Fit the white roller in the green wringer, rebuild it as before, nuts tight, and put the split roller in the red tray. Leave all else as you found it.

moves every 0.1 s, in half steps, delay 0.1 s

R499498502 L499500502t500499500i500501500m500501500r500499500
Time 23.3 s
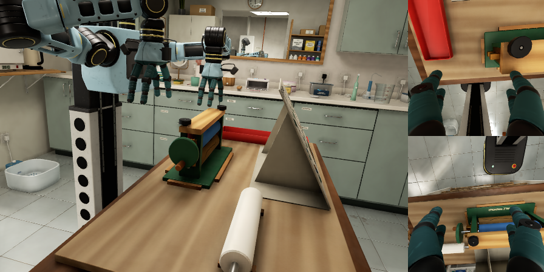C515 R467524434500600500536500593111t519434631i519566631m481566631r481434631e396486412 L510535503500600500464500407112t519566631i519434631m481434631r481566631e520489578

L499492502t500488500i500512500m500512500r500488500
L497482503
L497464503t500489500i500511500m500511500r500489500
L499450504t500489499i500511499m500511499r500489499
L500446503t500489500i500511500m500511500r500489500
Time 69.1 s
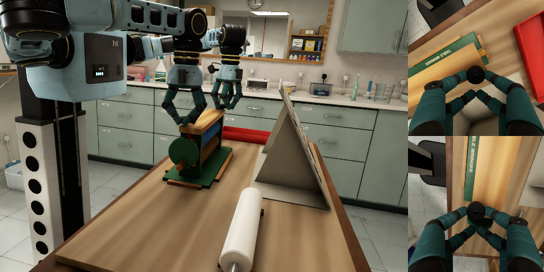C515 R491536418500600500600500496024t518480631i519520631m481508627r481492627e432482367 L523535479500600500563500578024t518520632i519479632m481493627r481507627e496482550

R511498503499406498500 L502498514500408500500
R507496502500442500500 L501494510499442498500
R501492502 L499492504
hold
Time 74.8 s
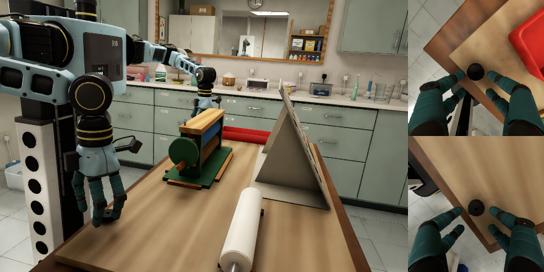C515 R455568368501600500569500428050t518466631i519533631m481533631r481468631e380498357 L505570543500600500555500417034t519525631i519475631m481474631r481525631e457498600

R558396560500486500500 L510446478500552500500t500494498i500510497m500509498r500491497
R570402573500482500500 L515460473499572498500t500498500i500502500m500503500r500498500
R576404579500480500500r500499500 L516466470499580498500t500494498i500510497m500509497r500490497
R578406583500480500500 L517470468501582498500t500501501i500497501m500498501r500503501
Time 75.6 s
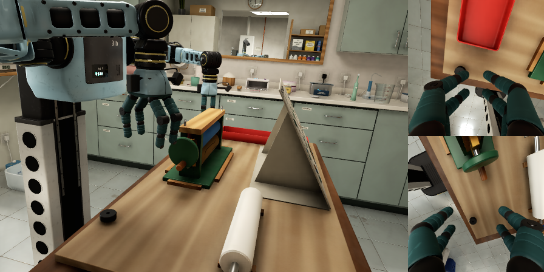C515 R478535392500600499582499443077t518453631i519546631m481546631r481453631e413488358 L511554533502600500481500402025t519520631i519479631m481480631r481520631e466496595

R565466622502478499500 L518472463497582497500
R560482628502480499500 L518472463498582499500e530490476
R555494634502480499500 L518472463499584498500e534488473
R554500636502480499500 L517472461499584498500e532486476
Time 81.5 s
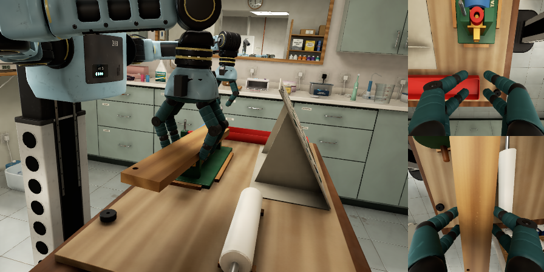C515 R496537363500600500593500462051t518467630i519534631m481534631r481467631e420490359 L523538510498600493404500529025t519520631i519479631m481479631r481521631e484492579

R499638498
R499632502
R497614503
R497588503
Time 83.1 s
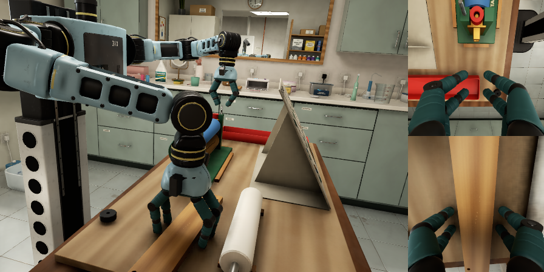C515 R496575362500600500593500462076t518455631i519547631m481544631r481453631e421502360 L523538510498600493404500529025t519520631i519479631m481479631r481521631e484492579

Ri500496500r500504500
hold
Rt500501500i500498500m500498500
Rt500506500i500493500m500492500r500507500
Rt500509500i500487500m500486500r500513500
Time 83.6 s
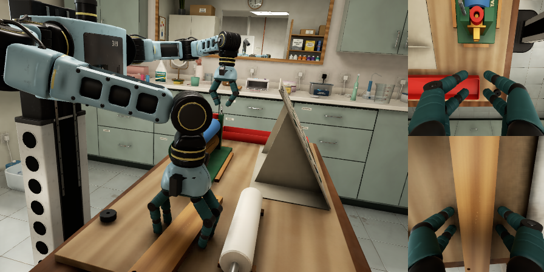C515 R496575362500600500593500462073t518455631i519545631m481544631r481455631e421502360 L523538510498600493404500529025t519520631i519479631m481479631r481521631e484492579

Rt500508500i500490500m500490500r500510500
R498492501t500502500i500496500m500497500r500504500 L498500499
R498476501t500505500i500497500m500495500r500503500 L496500495
R497448503t500512498i500485498m500483497r500515498 L495500491
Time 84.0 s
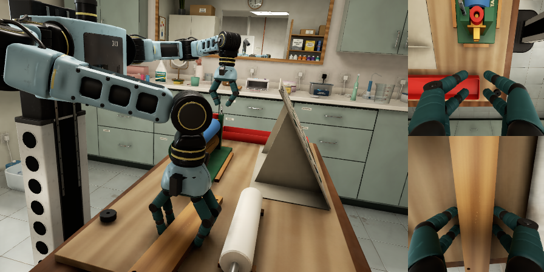C515 R496574362500600500593500462057t518462631i519536631m481536631r481464631e421502360 L523538510498600493404500529025t519520631i519479631m481479631r481521631e484492579

R497420509t500523495i500469492m500467491r500531492 L494500487
R497400524t500528491i500461485m500460484r500540485 L491500484
R495392545502498499500t500526491i500465484m500465483r500535484 L492500480
R494394562504496499500t500496504i500509505m500511506r500491505 L490500476e512494484
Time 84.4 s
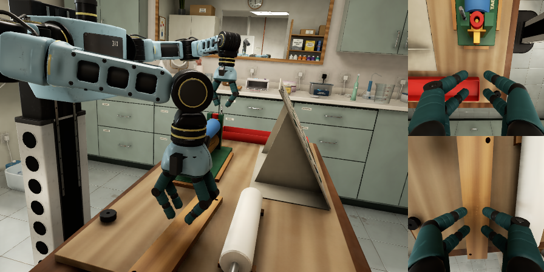C515 R496561364500600500593499462003t518487625i519506623m481505623r481493624e419497359 L522538508498600493404500529025t519520631i519479631m481479631r481521631e485492578

R493424552t500489507 L492500480e509490487
Le506496492
L497500497
R499496504
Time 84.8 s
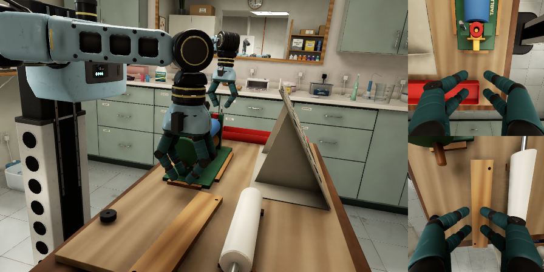C515 R495550371501600501593499464020t518480630i519517630m481517630r481482630e418494359 L521538505498600493404500529025t519520631i519479631m481479631r481521631e486491576

hold
hold
R496474522502498499500 L496500493
R494450544502494499500 L493500485
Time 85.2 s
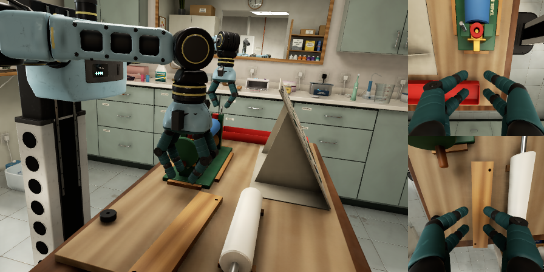C515 R495550372501600501593500464025t518479631i519521631m481521631r481479631e418494359 L521538505498600493404500529025t519520631i519479631m481479631r481521631e486491576

R493430571504492499500 L490502476
R490426591504492499500 L487502471
R489436608506492498500 L489502470
R488454619506494498500 L489502470
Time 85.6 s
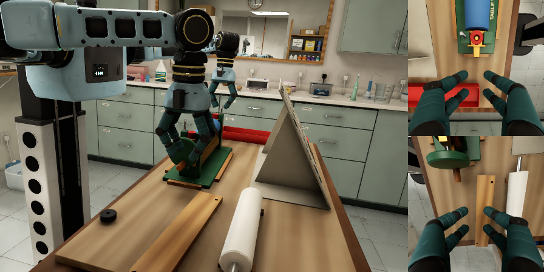C515 R494540381502600503594500467025t518479631i519521631m481521631r481479631e419491359 L520539501498600493404500529025t519520631i519479631m481479631r481521631e488491574

R487478621506494500500 L490502476
R487498615506494500500 L492502480
R490518585 L493500483
R493530552e514504506 L494500487
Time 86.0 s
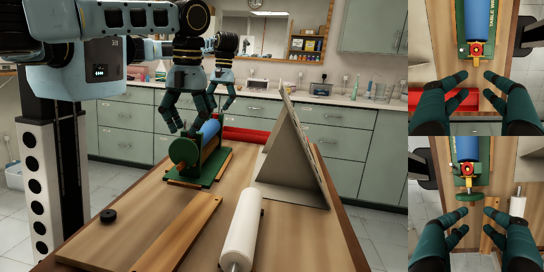C515 R492535402502600506596500471025t518479631i519521631m481521631r481479631e426490362 L518539496498600493404500529025t519520631i519479631m481479631r481521631e490491570

R494526523
R497514509
hold
hold
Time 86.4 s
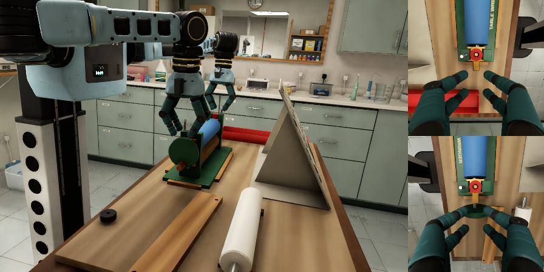C515 R492539407502600507596500471025t518479631i519521631m481521631r481479631e426490362 L518539495498600493404500529025t519520631i519479631m481479631r481521631e490491570

R498500501
hold
L498498501
hold
R499500502 L499498502
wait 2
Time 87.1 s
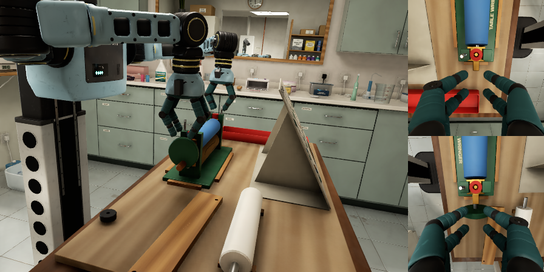C515 R492539407502600507596500471025t518479631i519521631m481521631r481479631e426490362 L518539495498600493404500529025t519520631i519479631m481479631r481521631e490491570

hold
hold
R498514501 L498510501
R498530501 L498522501
R498544501500498500500 L498536501
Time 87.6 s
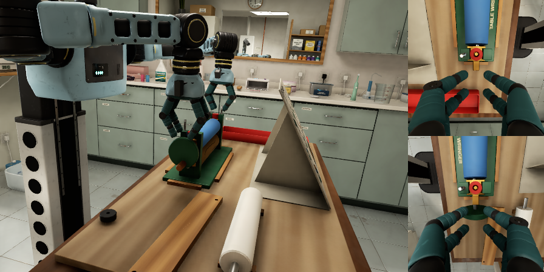C515 R492541407502600507596500471025t518479631i519521631m481521631r481479631e426490362 L518540495498600493404500529025t519520631i519479631m481479631r481521631e490491570

R497548503 L498544501
R500540506 L496544501
R499528511 L498536501
R501514510 L498522501
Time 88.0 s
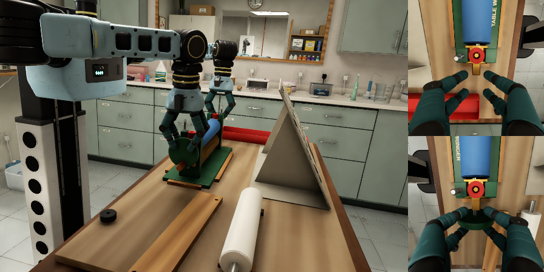C515 R492548408502600507596500472025t518479631i519521631m481521631r481479631e427494362 L518548495498600493404500529025t519520631i519479631m481479631r481521631e490494570

L498510501
hold
Rt500505500i500495500m500495500r500504500 Lt500496500i500504500m500504500r500495500
hold
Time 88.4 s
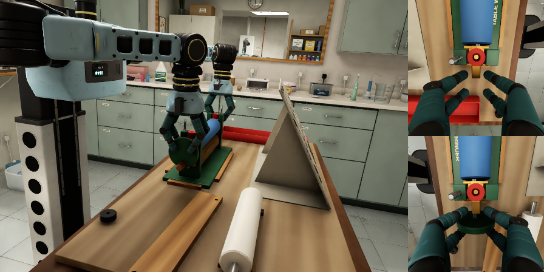C515 R492549408502600507596500472025t518479631i519521631m481521631r481479631e427494362 L518549495498600493404500529025t519520631i519479631m481479631r481521631e490495570

Rm500495500r500505500 Lt500495500i500504500m500504500
Rt500505500i500495500m500494500r500505500 Lt500495500i500504500m500504500r500495500
Rt500505500i500495500m500494500r500505500 Lt500496500i500504500m500504500r500495500
Ri500495500m500493499r500506499 Lt500495500i500504500m500504500
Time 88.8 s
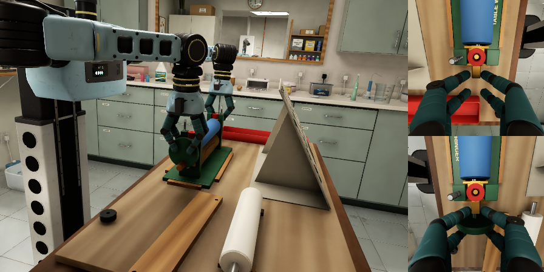C515 R492549408502600507596500472013t518485631i519515631m481517632r481482631e427494362 L518549495498600493404500529015t519515631i519483631m481484631r481515631e490495570

Rt500499500i500499500m500493499r500506499 Lt500497500i500504500m500504500r500495500
Rt500499500i500501500m500492499r500506500 Lt500501500i500499500m500504500r500495500
Rr500506500 Lm500504500r500495500
Rm500493499r500506500 Lm500504500r500495500
